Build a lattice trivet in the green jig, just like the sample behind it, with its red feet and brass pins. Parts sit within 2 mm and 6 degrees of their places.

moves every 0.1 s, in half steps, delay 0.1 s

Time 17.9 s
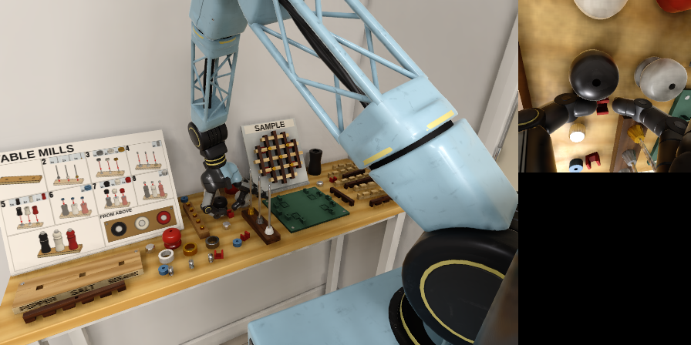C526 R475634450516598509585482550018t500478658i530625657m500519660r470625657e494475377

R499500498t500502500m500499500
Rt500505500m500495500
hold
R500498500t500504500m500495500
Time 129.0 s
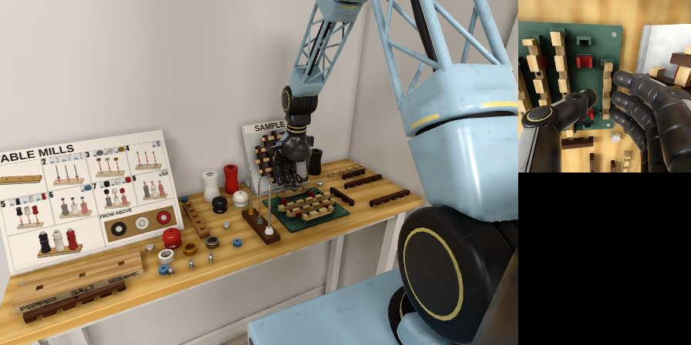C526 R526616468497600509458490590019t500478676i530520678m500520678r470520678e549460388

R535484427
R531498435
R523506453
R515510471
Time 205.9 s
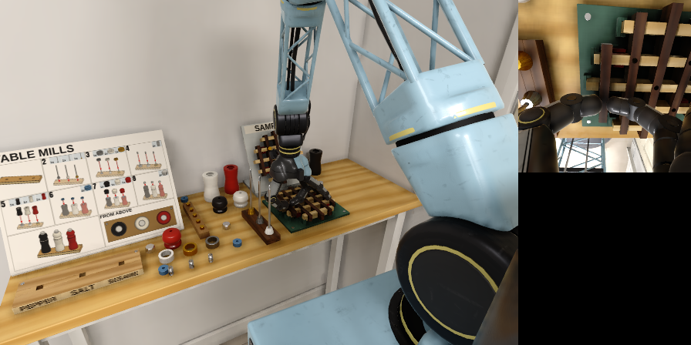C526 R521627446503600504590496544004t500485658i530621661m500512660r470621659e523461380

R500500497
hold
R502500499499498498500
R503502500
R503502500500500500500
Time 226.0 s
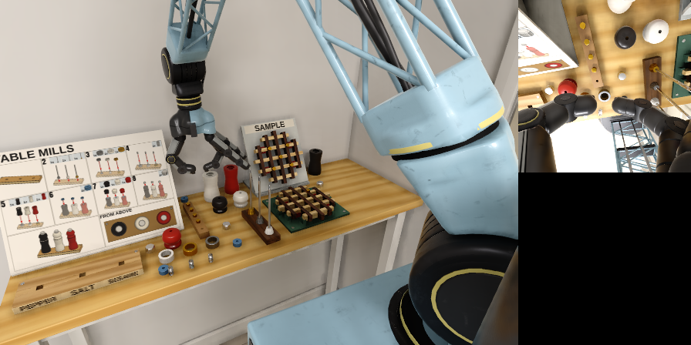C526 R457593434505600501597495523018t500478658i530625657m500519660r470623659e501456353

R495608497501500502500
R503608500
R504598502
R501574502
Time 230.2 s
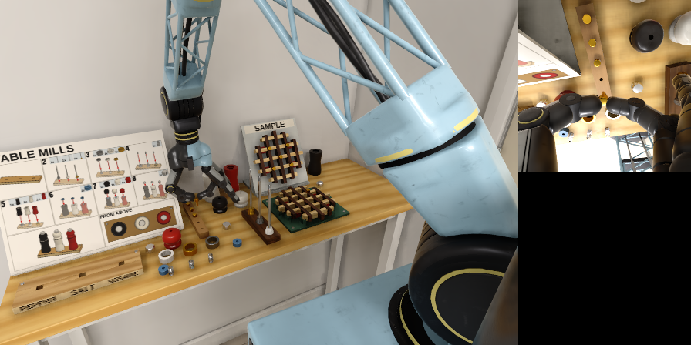C526 R455606433503600502597496525005t500484658i530597675m500512660r470604672e496461357

R538400507499490498500
R556410509499492498500
R573424513500492500500
R587444517500492500500
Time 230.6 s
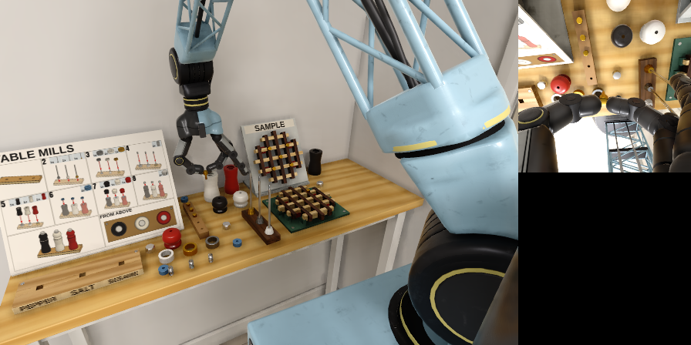C526 R466587435503600502595496531005t500484658i530595676m500512660r470601674e509451351

R598466518499490498500
R604484518499490498500
R605496520499492498500
R606498521502492499500
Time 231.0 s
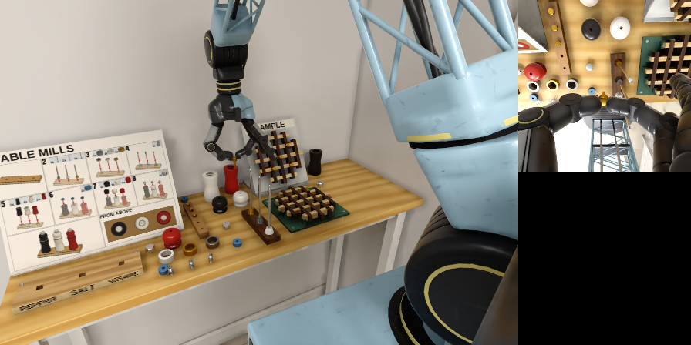C526 R485582439503600502593496537005t500484658i530595676m500512660r470601674e518447350

R608500523502492499500
R608500523499492498500
R608500523499494498500
R606500524
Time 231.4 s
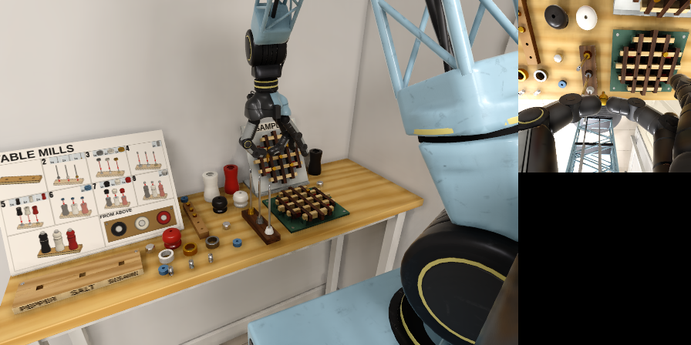C526 R510583444503600502590496543005t500484658i530595676m500512660r470601674e528444352

R605498525
R604506528502500499500
R602518528
R592538526
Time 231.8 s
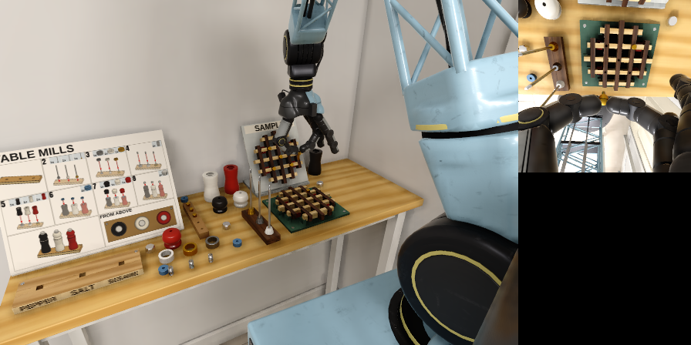C526 R532584450503600502590496543005t500484658i530595676m500512660r470601674e535445357

R575562522
R557586517
R539598511
R524600506
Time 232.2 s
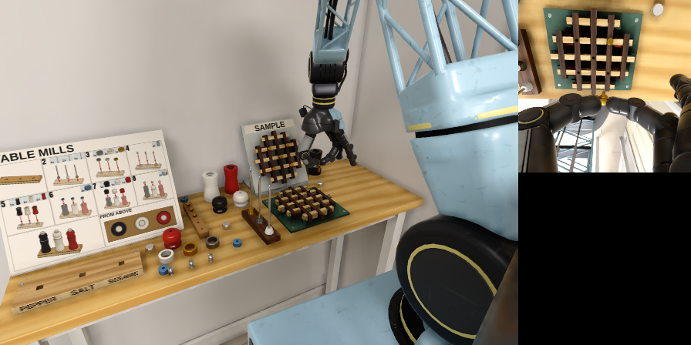C526 R545601454503600502590496543005t500484658i530595676m500512660r470601674e535451370

R513596502
R504578502
R500556500
R499532498
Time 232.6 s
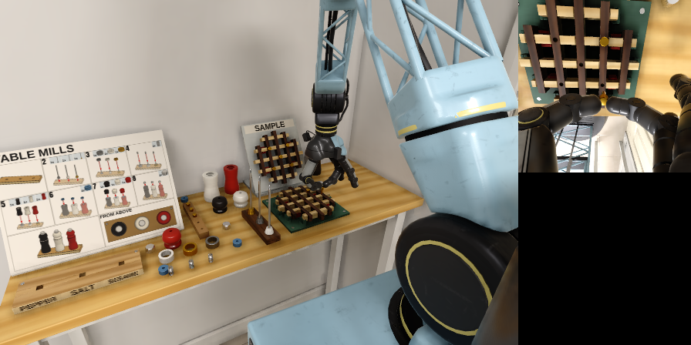C526 R547617454503600502590496543005t500484658i530595676m500512660r470601674e534458381

hold
hold
hold
hold
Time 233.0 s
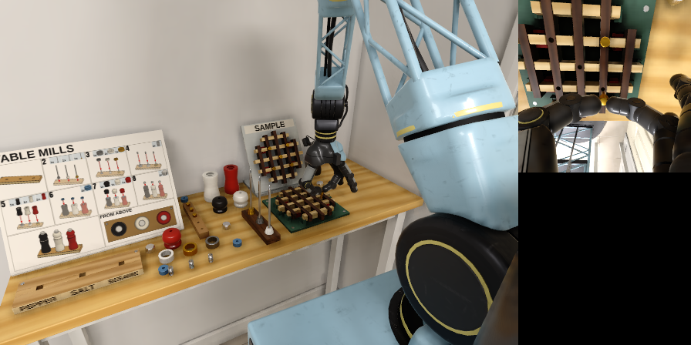C526 R547619454503600502590496543005t500484658i530595676m500512660r470601674e534459382

R500500500
R500502500499500498500
R499504498497500497500
R499506498
R499508498
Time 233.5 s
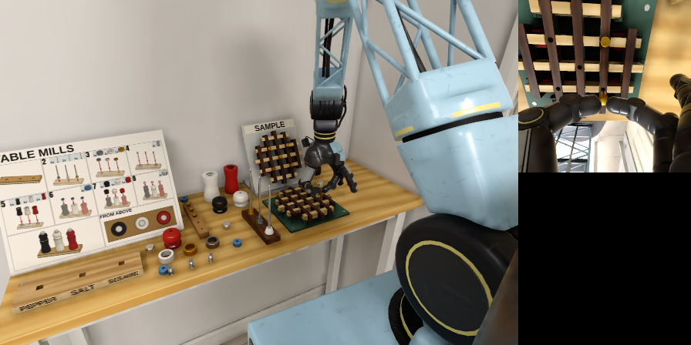C526 R547620454505600501590495543005t500484658i530595676m500512660r470601674e532459383

R502510499
R500510500
R500510500
R500510500
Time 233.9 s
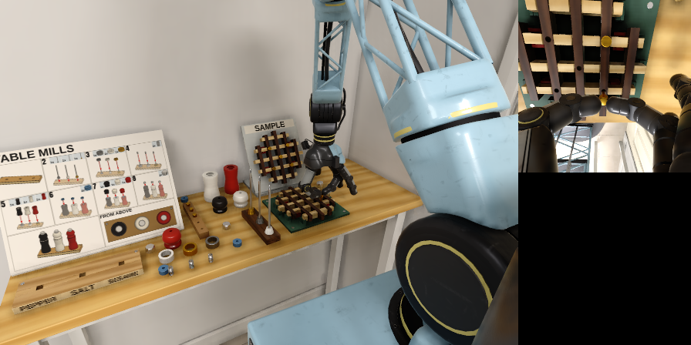C526 R547622454505600501590495543005t500484658i530595676m500512660r470601674e532460384

R500510500
R500508500
R500508500
R502510499
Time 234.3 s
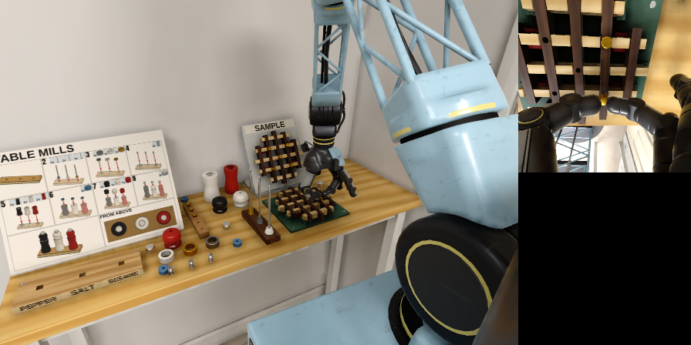C526 R547624454505600501590495543005t500484658i530595676m500512660r470601674e532462385

R500510500
R500510500
R500510500
R500510500
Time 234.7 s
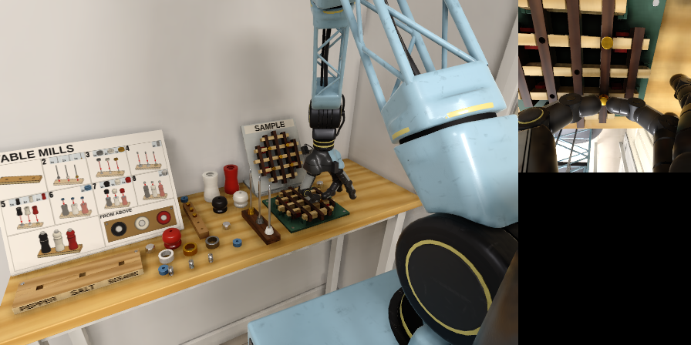C526 R547626454505600501590495543005t500484658i530595676m500512660r470601674e532463386

hold
R500500500
hold
hold
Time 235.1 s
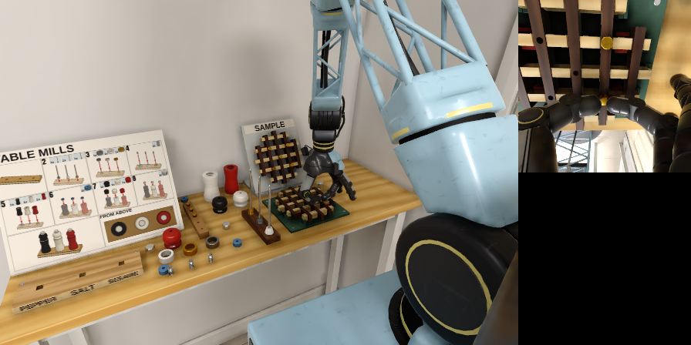C526 R547627454505600501590495543005t500484658i530595676m500512660r470601674e532463387

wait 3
Rt500504498m500493497r500499500
Rt500502499m500497499
Rt500499500m500501500r500501500
Rr500501500
Rt500498500
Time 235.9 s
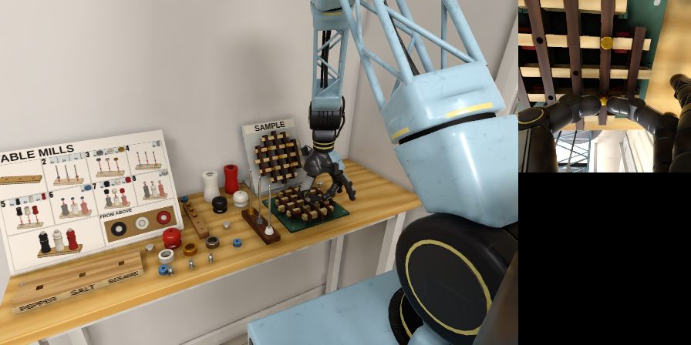C526 R547627454505600501590495543005t500484658i530595676m500512660r470601674e532463387

Rm500502500
Rt500497500m500503500
Rt500495500i500507497m500507500r500506496
Rt500496500i500516492r500512492
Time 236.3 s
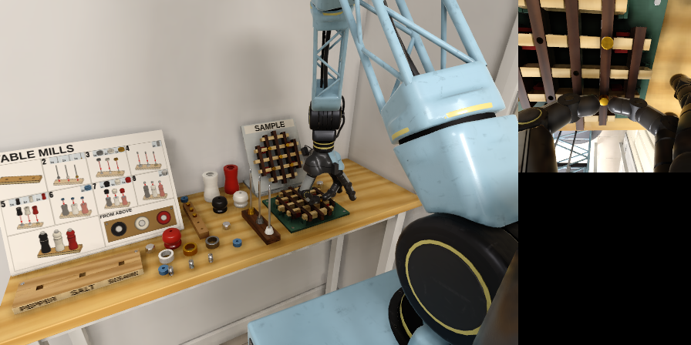C526 R547627454505600501590495543012t500481658i530596675m500516660r470602674e532463387

Ri500517491m500504500r500513492
Rt500499500i500516490r500514490
Ri500514490r500512490
Ri500512491r500509492
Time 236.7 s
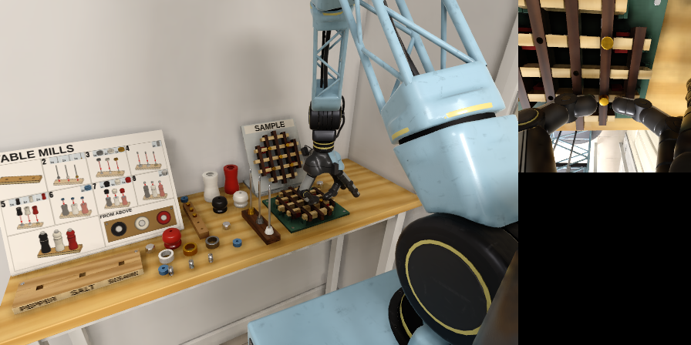C526 R547627454505600501590495543018t500478658i530614666m500520660r470616664e532463387

Ri500508493r500507494
hold
Ri500503497
Ri500505496
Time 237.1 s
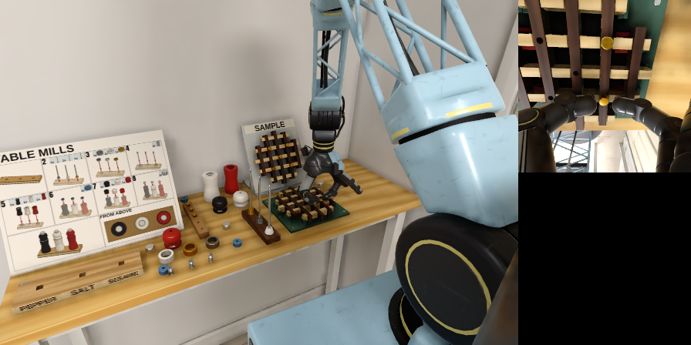C526 R547627454505600501590495543018t500478658i530621660m500520660r470624657e532463387

R500498500
R500488500i500503497
R500472500500498500500
R496448498500494500500
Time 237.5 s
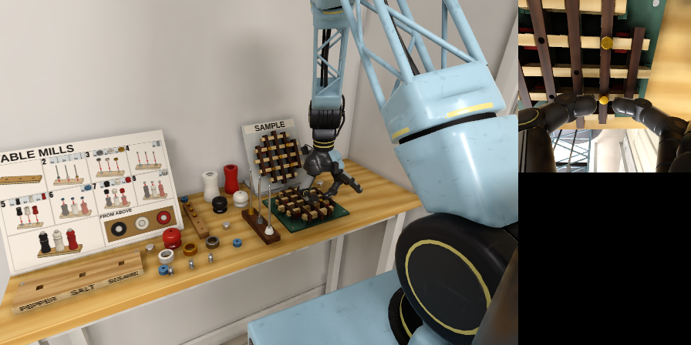C526 R547625454505600501590495543019t500478658i530625657m500520660r470625657e532463386

R490426498500490500500
R479414497502480499500
R466414495502472499500
R454422493502468499500
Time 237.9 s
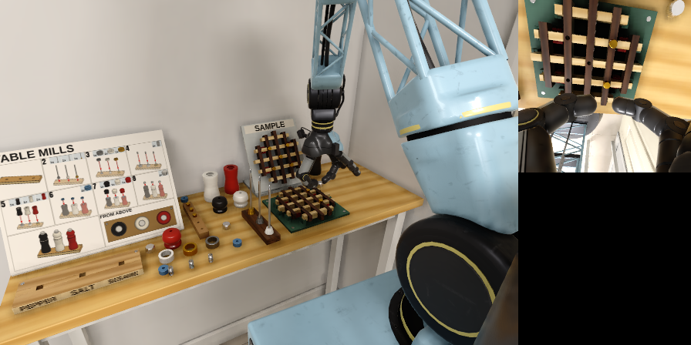C526 R542607453505600503583494555019t500478658i530625657m500520660r470625657e533453373

R445432492502466499500
R435442490502466499500
R426452491502466499500
R420462490502468499500
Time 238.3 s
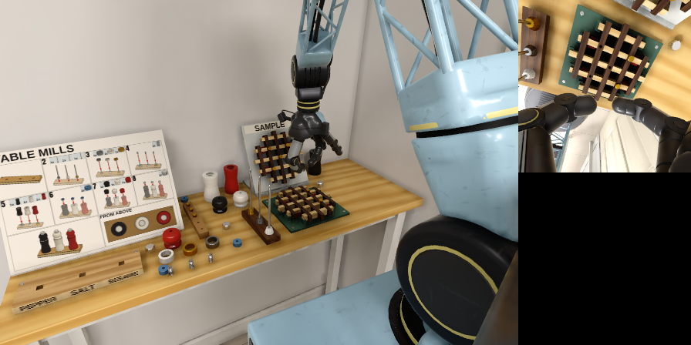C526 R531595452504600506569493572019t500478658i530625657m500520660r470625657e534448364

R417470490502468499500
R416478489503466500500
R414484487503466500500
R414490487501468502500
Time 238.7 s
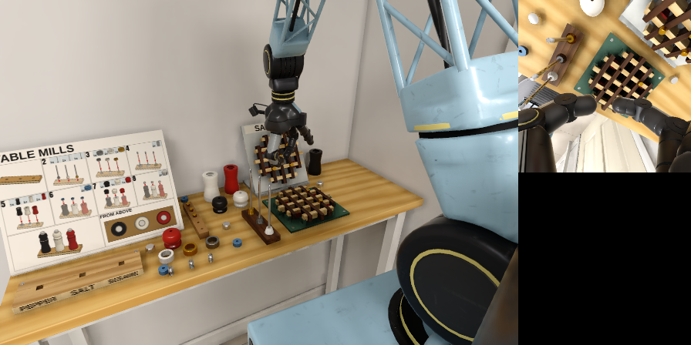C526 R514589449503600509549490587019t500478658i530625657m500520660r470625657e532446358

R413494488501468502500
R411498490503466500500
R413498488504466502500
R412500487503466503500
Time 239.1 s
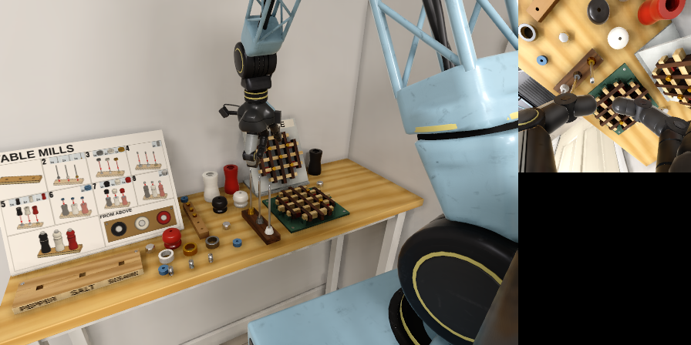C526 R495588447501599511526489596019t500478658i530625657m500520660r470625657e528446356

R413500488501468502500
R413500488501468502500
R412500487503466503500
R414500487503466503500
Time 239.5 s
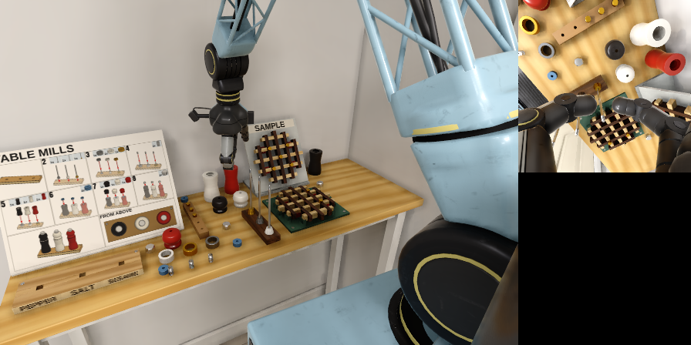C526 R474588444497599512499487599019t500478658i530625657m500520660r470625657e523448357

R414500490503468503500
R410508488503468503500
R410518488503470503500
R431546491503478503500
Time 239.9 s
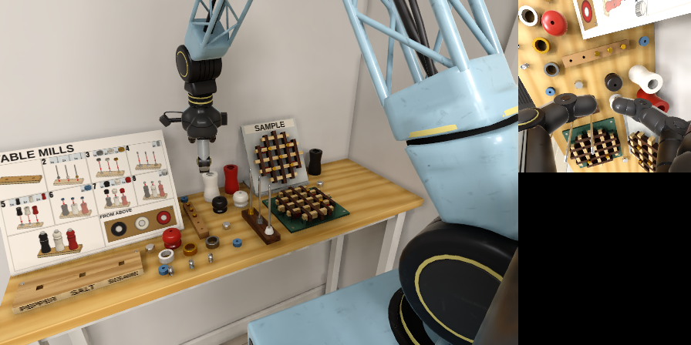C526 R457590442493599513478486597019t500478658i530625657m500520660r470624657e519450359

R458578494501486502500
R483600499
R496606501
R500602500
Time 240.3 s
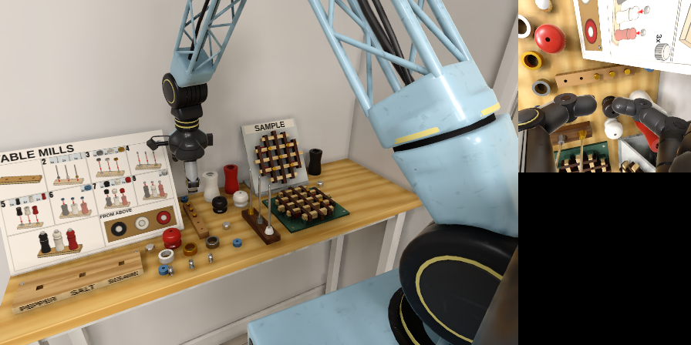C526 R449606441492599513470485594019t500478658i530625657m500520660r470625657e510457366

R503594500
R504574499
R503550500
R502524499
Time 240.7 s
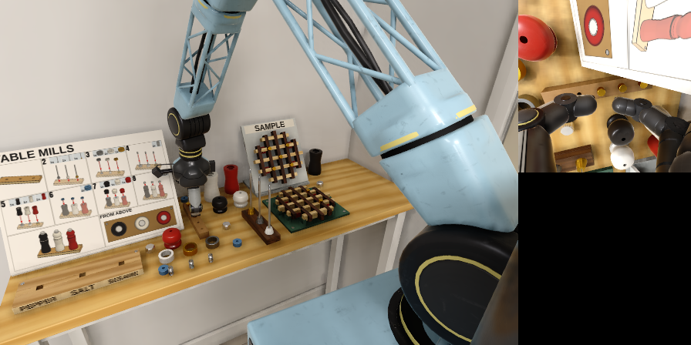C526 R449624441491599512470485594019t500478658i530625657m500520660r470624657e503466374

hold
hold
hold
R500508500
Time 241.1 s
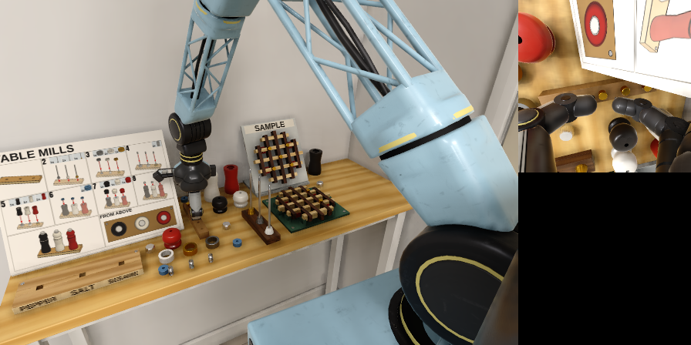C526 R449626441491599513470485594019t500478658i530625657m500520660r470624657e502468376

R500518500
R500522500
R500518500
R500510500
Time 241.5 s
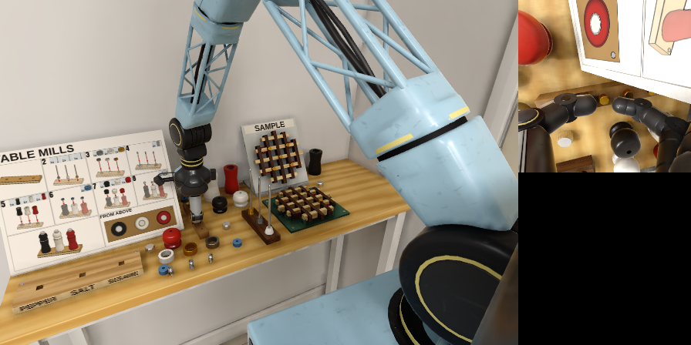C526 R449630441491599513470485594019t500478658i530625657m500520660r470624657e501470377

hold
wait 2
Rt500503500m500496500
R500502500t500505500m500495500
Rm500495500
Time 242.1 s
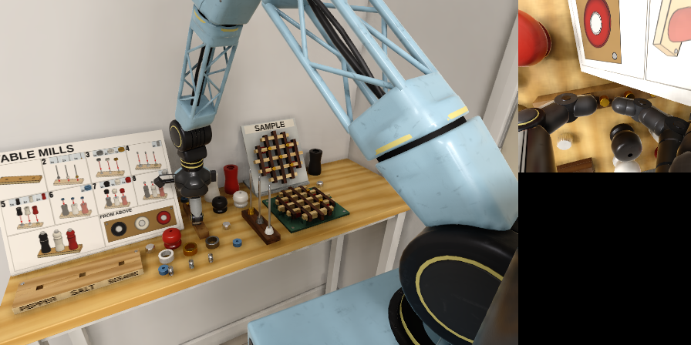C526 R449631441491599513470485594014t500480658i530625657m500517660r470624657e501470378

Rt500504501m500495500
Rt500503501m500495500
Rt500503500m500498500
Rt500499499i500499501m500498498
Rt500501498i500496504m500495496r500496504
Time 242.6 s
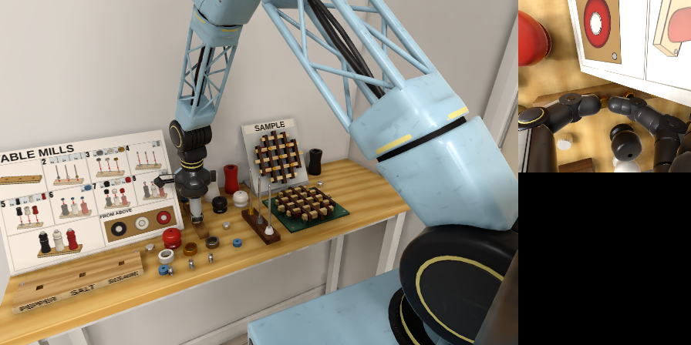C526 R449631441491599513470485594007t500483658i530625657m500514661r470624657e501470378

Ri500493506r500493506
Rt500502499i500493506m500495498r500493506
Ri500494505r500494504
Ri500494504r500494504
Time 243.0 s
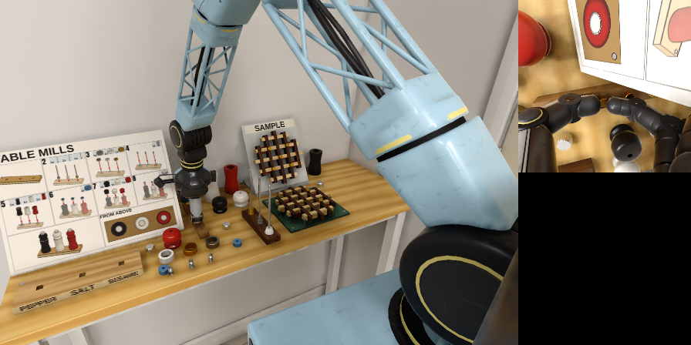C526 R449631441491599513470485594006t500483657i530618663m500512659r470617663e501470378

Rt500503499m500496499r500494504
Ri500496503r500493505
R502498499i500494504r500494504
R502492499
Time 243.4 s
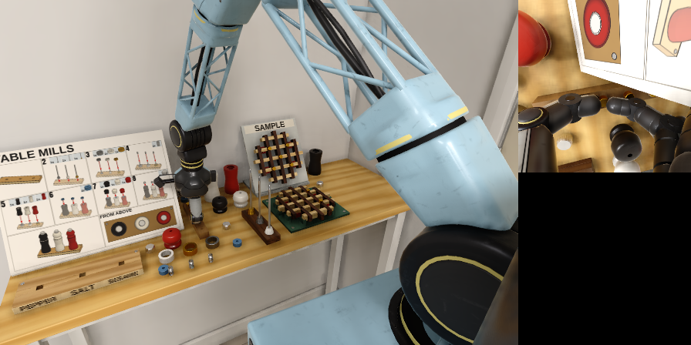C526 R449631441491599513470485594006t500483658i530613666m500513659r470611667e501470378

R500484500i500497502
R500474500t500503498i500497502m500494498r500497502
R500466500t500504498i500496502r500495503
R500462500i500495503m500493497r500493504
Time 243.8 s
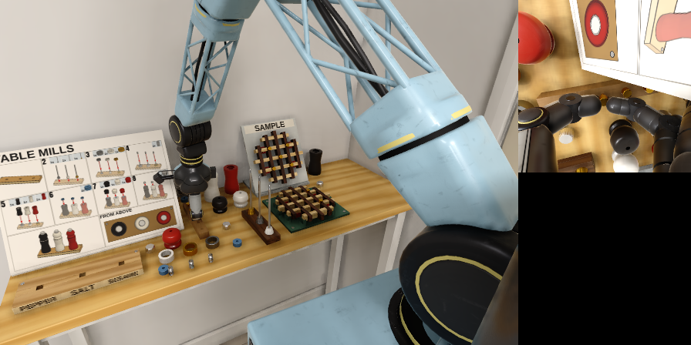C526 R449627440491599513470485594006t500484658i530608670m500512660r470607670e502469376

R500448500t500505497i500494503m500492496r500493504
R500424503i500493504r500493504
R500400500i500494503r500494503
R500390500i500494503
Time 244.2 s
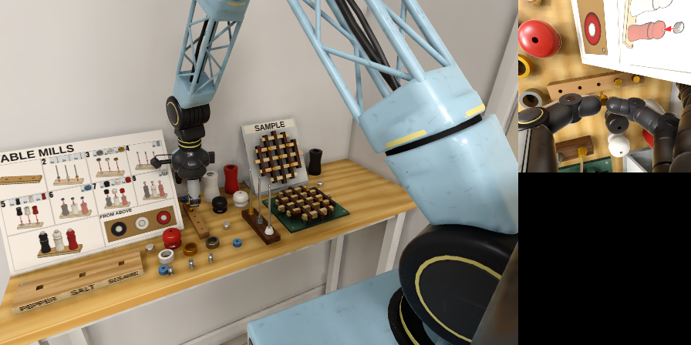C526 R449613441491599513470485594005t500484658i530601674m500512660r470599674e506463371

R500388500
R503386500497502500500i500496501r500498501
R523402502497510500500
R559432504500522500500
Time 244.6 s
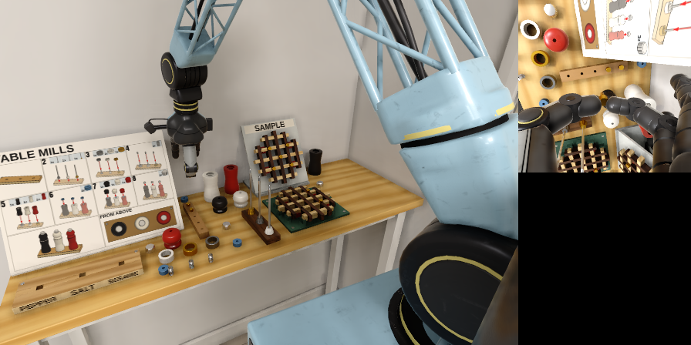C526 R451587441491599513473485595005t500484658i530594676m500512660r470596676e517451359

R587466506500532500500
R594484508500538500500
R593494506499540498500
R592500505499540498500
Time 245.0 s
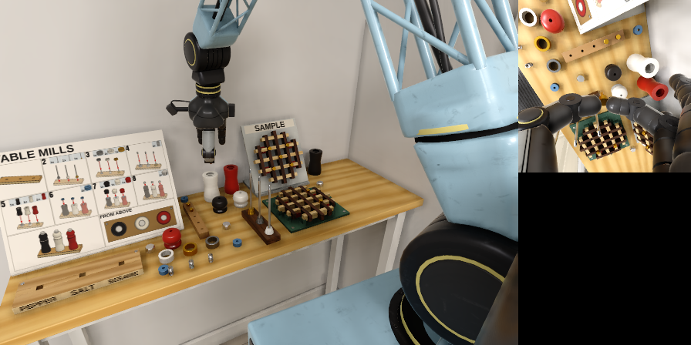C526 R470582442494599515499485599005t500484658i530594676m500512660r470595676e524446353

R593500506499540498500
R594500508500540500500
R593502506500540500500
R593504503499540498500
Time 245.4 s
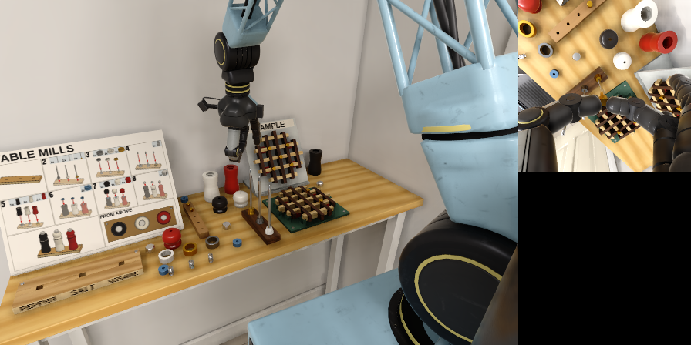C526 R487582443498599516524485596005t500484658i530594676m500512660r470595676e528444350

R592508505499540498500
R590512506500540497500
R590522506500540497500
R586532507500540500500
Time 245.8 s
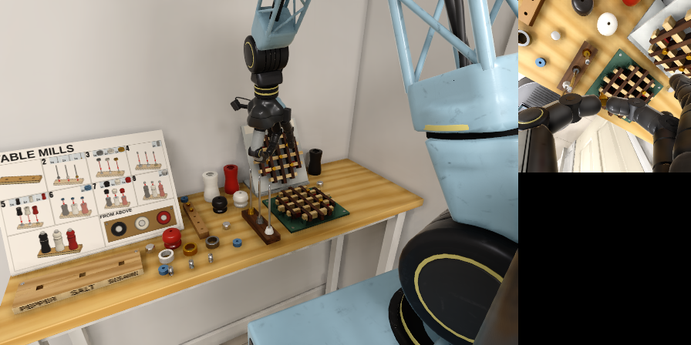C526 R507585444503599516551485584005t500484658i530594676m500512660r470595676e532442349

R580544507500540500500
R573554505502540499500
R561566506502540499500
R551576503499540498500
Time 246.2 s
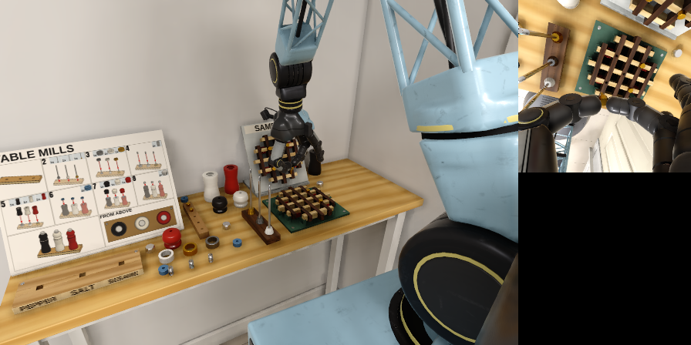C526 R525597446508599514577485563005t500484658i530594676m500512660r470595676e530445356

R537584502499536498500
R524590503502530499500
R513580499503520500500
R506558500502510499500
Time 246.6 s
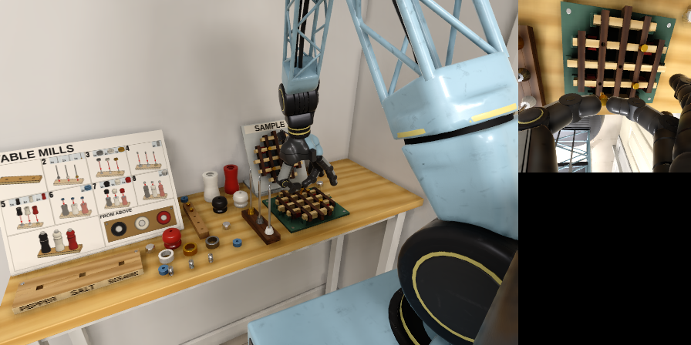C526 R530615446511599511588485544005t500484658i530594676m500512660r470595676e522454369

R503532500
R500514500
R499502498501500502500
hold
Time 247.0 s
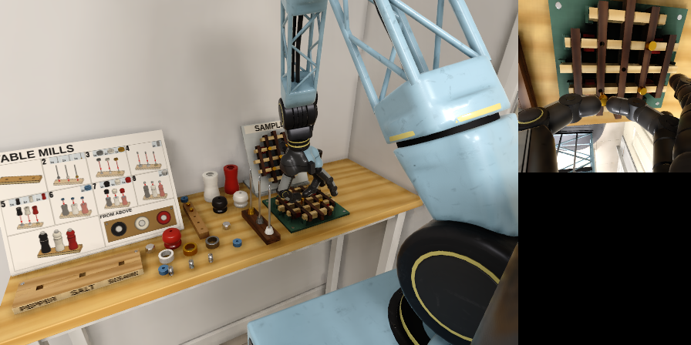C526 R531619446512599511589484543005t500484658i530594676m500512660r470595676e520456372

hold
R501500502
hold
R503502500498500501500
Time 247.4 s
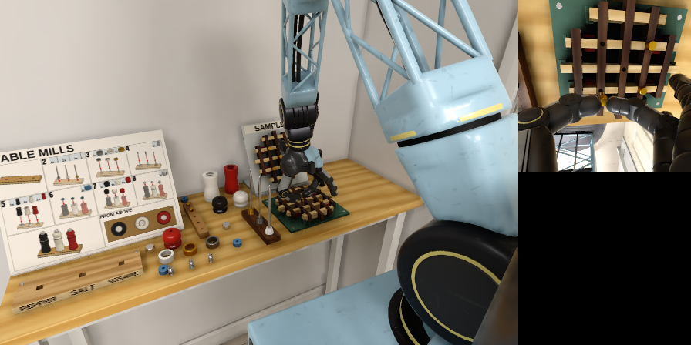C526 R531619446511599512589485543005t500484658i530594676m500512660r470595676e521456372

R502502499497500503500
R502506499497500503500
R500508500
R500510500
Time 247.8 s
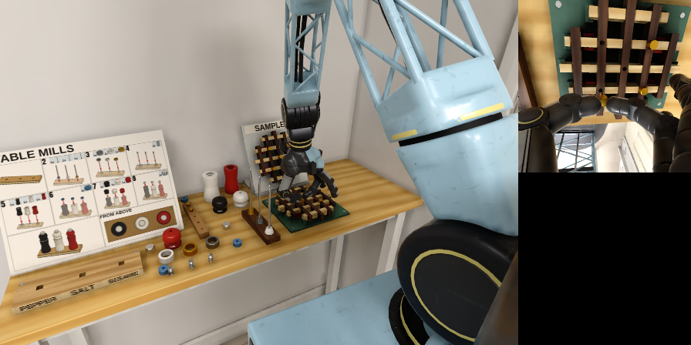C526 R531620446510599510589487543005t500484658i530594676m500512660r470595676e522457373

R500510500
R500510500
R500510500
R500510500
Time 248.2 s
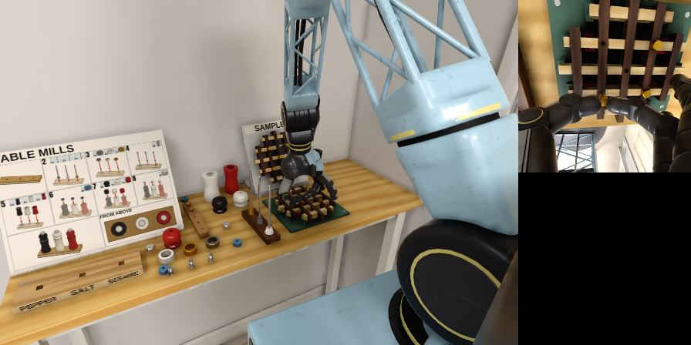C526 R531622446510599510589487543005t500484658i530594676m500512660r470595676e522457375

R502510499
R500510500
R500510500
R500510500
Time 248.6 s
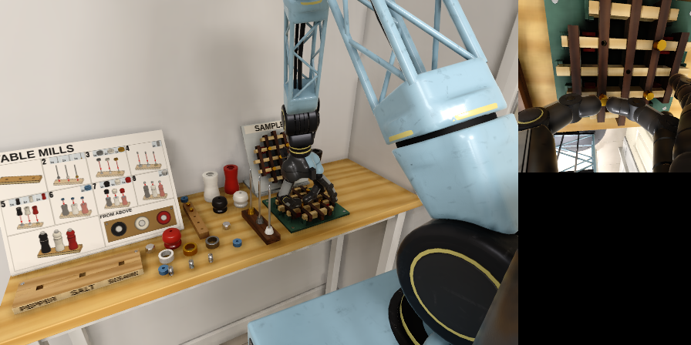C526 R531624446510599510589487543005t500484658i530594676m500512660r470595676e522459376

R500510500
R500510500
R500508500
hold
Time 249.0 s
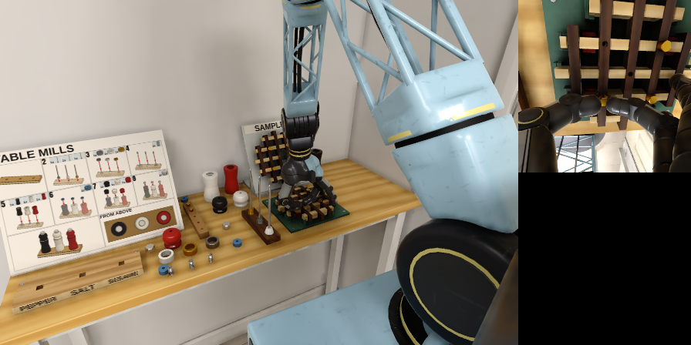C526 R531627446510599510589487543005t500484658i530594676m500512660r470595676e521460378

R500500500
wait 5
Rt500504498m500493497
Rt500502499m500497499
Rt500499500m500501500
hold
Rt500498500
Rm500502500
Rt500497500i500504498m500504500r500504498
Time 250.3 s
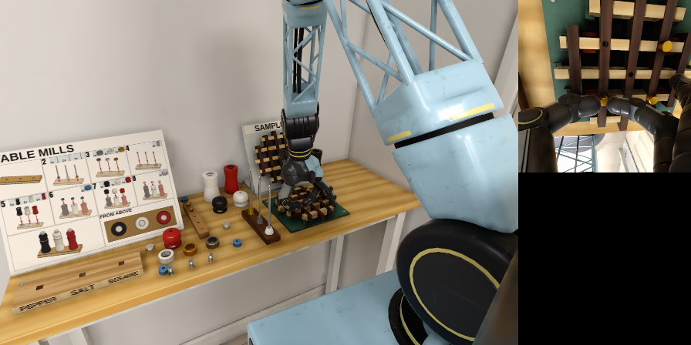C526 R531627446510599510589487543008t500482658i530594676m500513660r470595676e521460378

Rt500495500i500511495m500507500r500511494
Rt500496500i500519490r500517491
Rt500498500i500517490r500519488
Ri500515490m500501500r500516489
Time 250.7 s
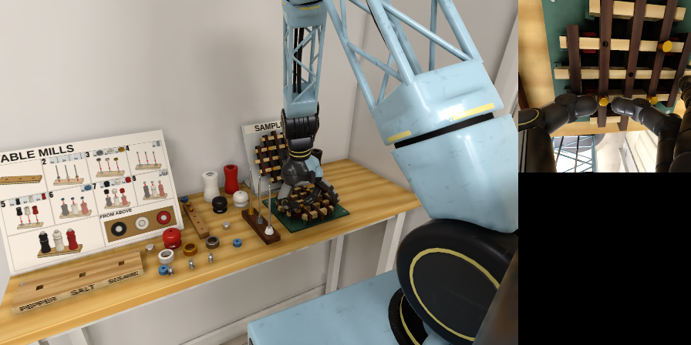C526 R531627446510599510589487543018t500478658i530610668m500519660r470611668e521460378

Ri500512491r500512491
Ri500509493r500509493
Ri500507495
Rr500502498
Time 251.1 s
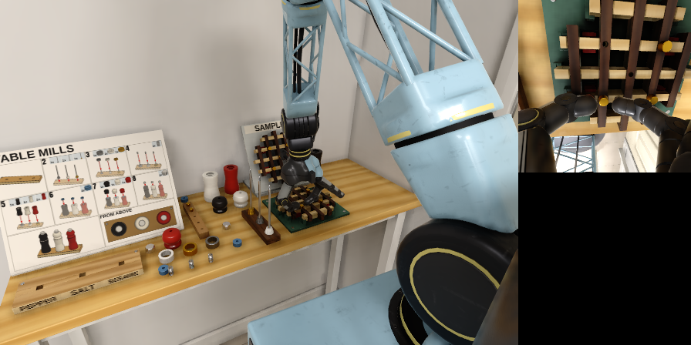C526 R531627446510599510589487543018t500478658i530622659m500520660r470623658e521460378

hold
Rr500501499
R500498500r500503497
R500486500
